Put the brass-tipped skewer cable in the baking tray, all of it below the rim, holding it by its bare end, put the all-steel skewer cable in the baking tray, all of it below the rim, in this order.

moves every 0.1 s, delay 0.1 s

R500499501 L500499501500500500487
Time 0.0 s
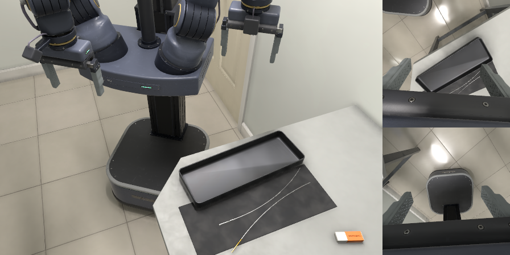C547 R429625402500600500403500526110e392548468 L534615420500600500597500474110e527542497

L503503497500502500500
L507510492500505500475
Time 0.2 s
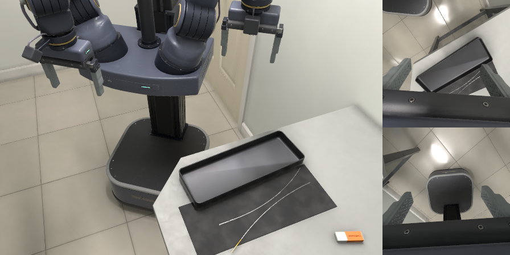C547 R429625402500600500404500526110e392548468 L535615420500600500596500473110e527542497

L514518483500509500500
L521526474500513500484
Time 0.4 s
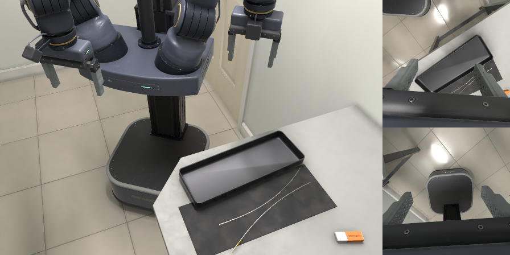C547 R429625402500600500403500526110e392548468 L537618417500600500595500469085e528542494

R499500501 L526532469499515500500
L527534469499516500487
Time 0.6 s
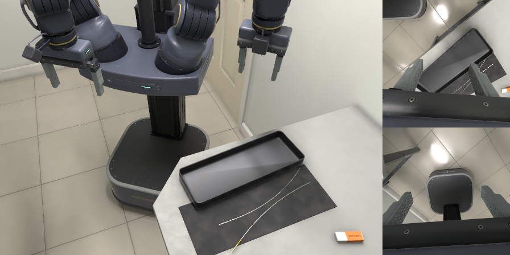C547 R429625402500600500403500526110e392548468 L542624410500600501591501459073e529542486

R499499502 L526533469499516499500
L526534468499516499487
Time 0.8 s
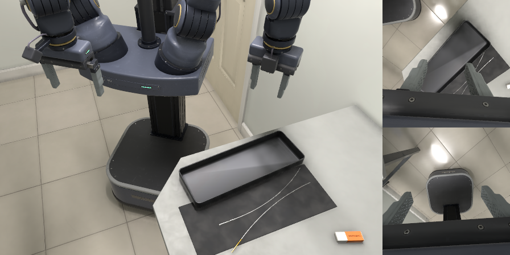C547 R429625402500600500403500526110e392548468 L549634401500600501584501446060e530543470

L527535468499516500500
L527535469499516500488
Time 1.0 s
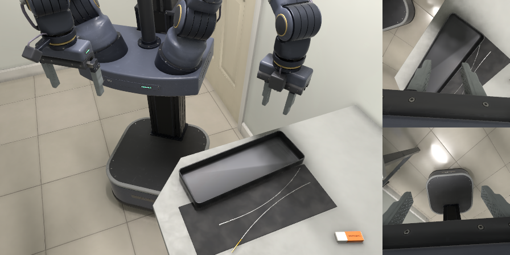C547 R429625402500600500403500526110e392548469 L555641394499600501577501436047e532546460

L526535469499516499500
L525535469499515499487
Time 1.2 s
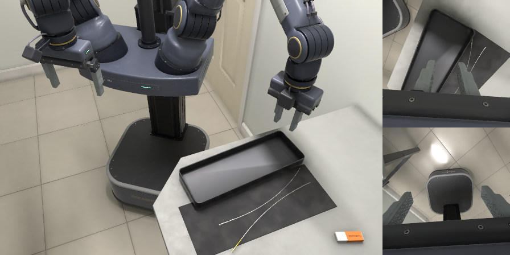C547 R429625402500600500403500526110e392548469 L560647389500600501571501429035e533548454

L524537469499515500500
L523538471499515500500
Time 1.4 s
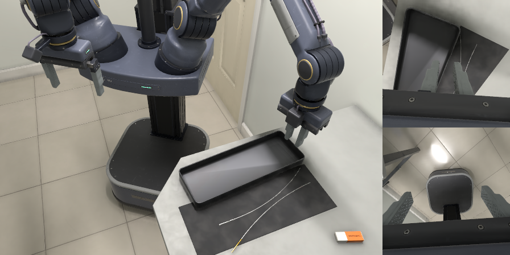C547 R429625402500600500403500526110e392548469 L565655382500600501562501422022e536554445

L521538474499513500500
L518535478499511499500
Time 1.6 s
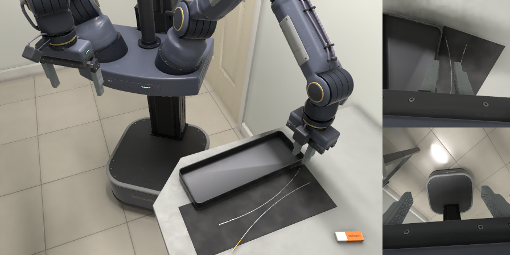C547 R429625402500600500403500526110e392548469 L570664376499600501553501415022e540562437

L513529485499508499500
L506519493499504500500
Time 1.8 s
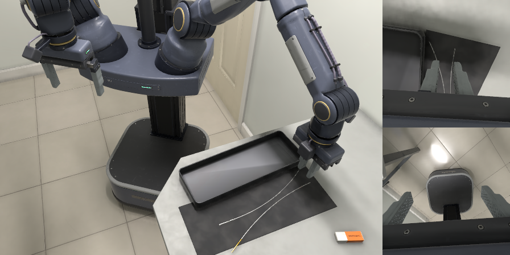C547 R429625402500600500403500526110e392548469 L574672371500600501546501411022e543569431

L502510498
hold
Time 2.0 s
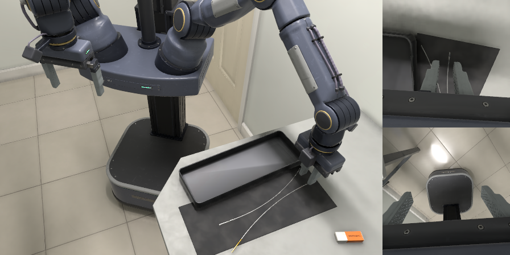C547 R429625402500600500403500526110e391548469 L575676370499600500544500410022e545573428

L499500500
hold
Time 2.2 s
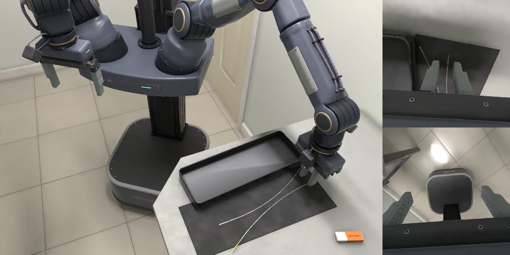C547 R429625402500600500403500526110e391548469 L575676370500600500544500410022e545573428

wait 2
L500498502
L499497502
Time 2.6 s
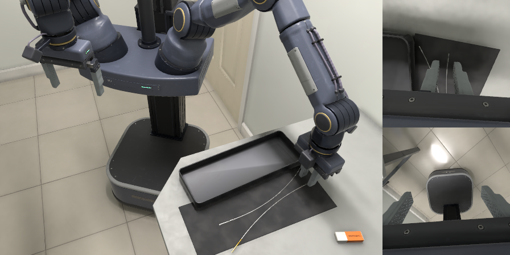C547 R429625402500600500403500526110e392548469 L575676370500600500545500410022e545574428

hold
hold
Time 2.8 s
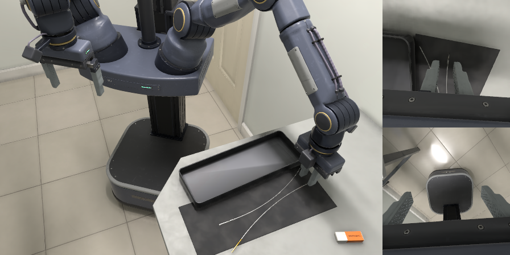C547 R429625402500600500403500526110e392548469 L575676370500600500545500410022e545573428

L499499501500500500497
L500500501
L501502501
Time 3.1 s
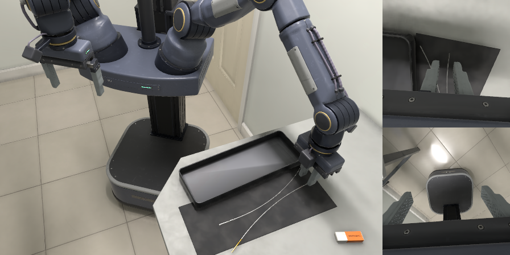C547 R429625402500600500403500526110e392548469 L575676370500600500545500410022e545573428

L501504501
L501504501500500499497
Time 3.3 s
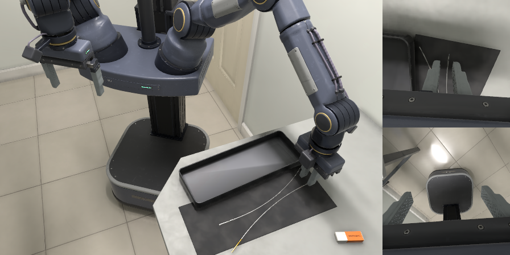C547 R429625402500600500403500526110e392548469 L575677370500600500545500410019e545574428

L501504500
L501504500
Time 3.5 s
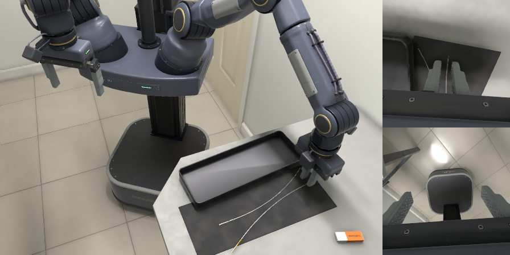C547 R429625402500600500403500526110e392548469 L576678370500600500545500410016e545574427

L501505501
L500505501
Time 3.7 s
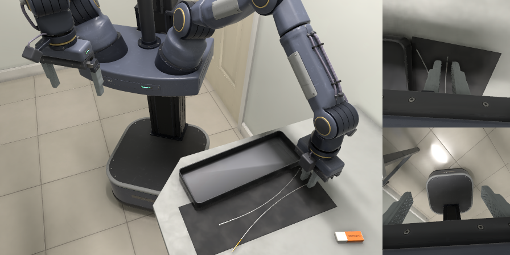C547 R429625402500600500403500526110e392548469 L576679370500600500545500410016e545575427

L499504501
L499504501
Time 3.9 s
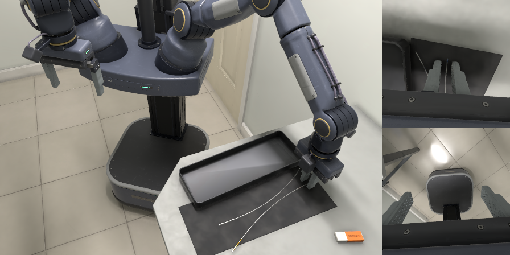C547 R429625402500600500403500526110e392548469 L576681370500600500545500410016e546576426

L499505501
L499505501
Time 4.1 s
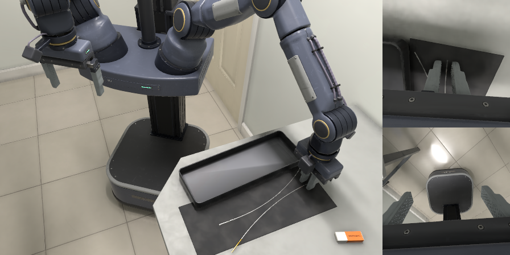C547 R429625402500600500403500526110e392548469 L576682370500600500545500410016e546576426

L499499501
hold
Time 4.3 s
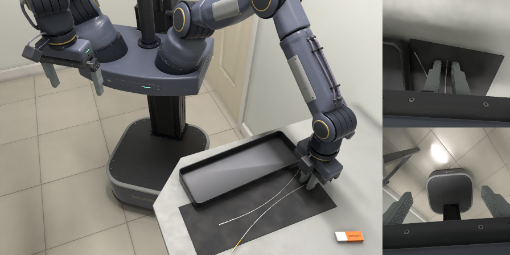C547 R429625402500600500403500526110e392548469 L576682370500600500545500410016e546577426

hold
hold
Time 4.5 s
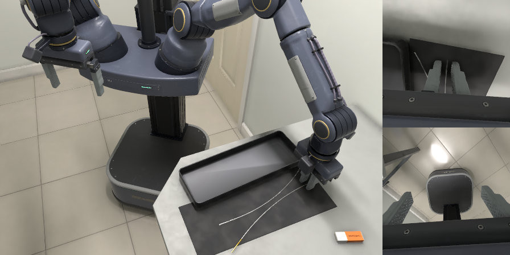C547 R429625402500600500403500526110e392548469 L576682370500600500545500410016e546577426

hold
hold
L499499501500500500497
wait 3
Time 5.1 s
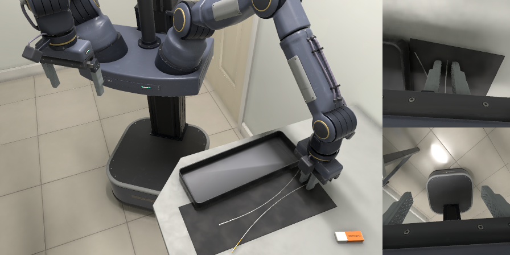C547 R429625402500600500403500526110e392548469 L576682370500600500545500410015e546577426

L500499501500500500497
hold
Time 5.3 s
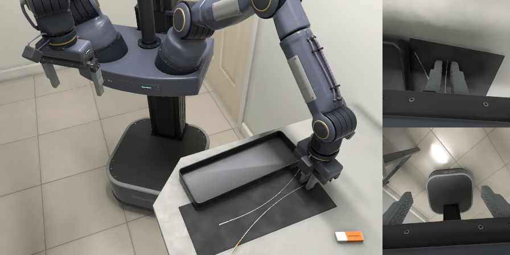C547 R429625402500600500403500526110e392548469 L576682370500600500545500410010e546577426

L500499501500500500497
hold
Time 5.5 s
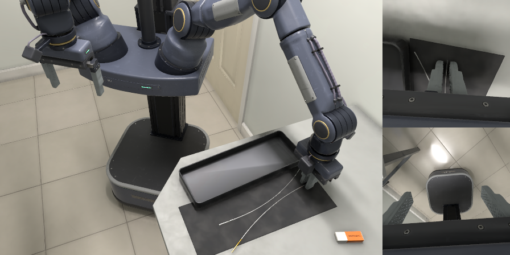C547 R429625402500600500403500526110e392548469 L576682370500600500545500410004e546577426

L499499501500500500497
hold
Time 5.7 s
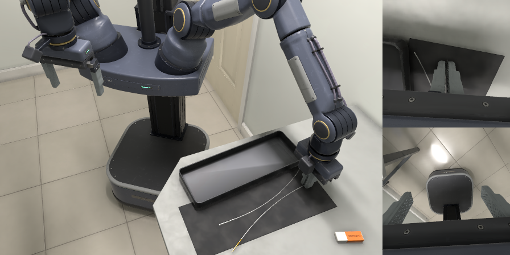C547 R429625402500600500403500526110e392548469 L576682370500600500545500410000e546577426

hold
L499490501500499500500
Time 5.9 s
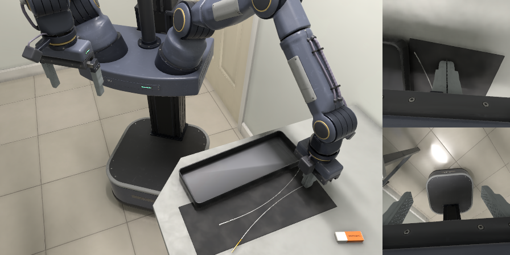C547 R429625402500600500403500526110e392548469 L576682370500600500545500410000e546577426

L498478500500497500500
L496464498499494500500
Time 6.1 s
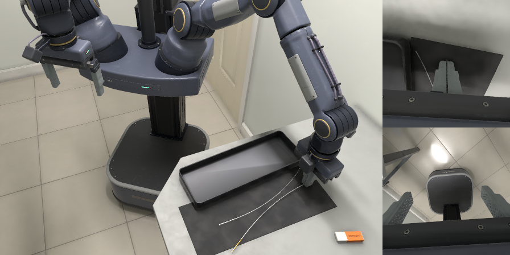C547 R429625402500600500403500526110e392548469 L576679370500600501546500411000e546576426

L494454497500492500500
L491450494500491500500
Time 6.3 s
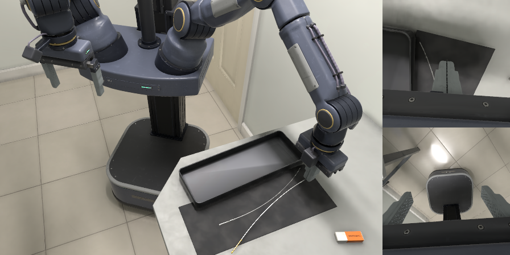C547 R429625402500600500403500526110e392548469 L575671369500600500550500414000e544572428

L488449491500490500500
L485450489500491500500
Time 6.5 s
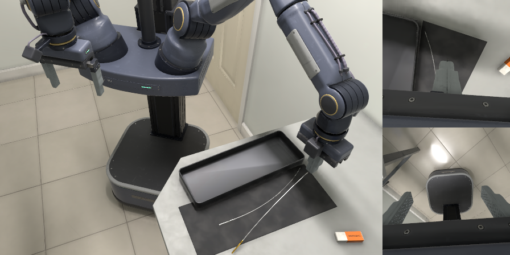C547 R429625402500600500403500526110e392548469 L573660367500600500556500417000e542568430

L483449488500493500500
L482450490500496500500
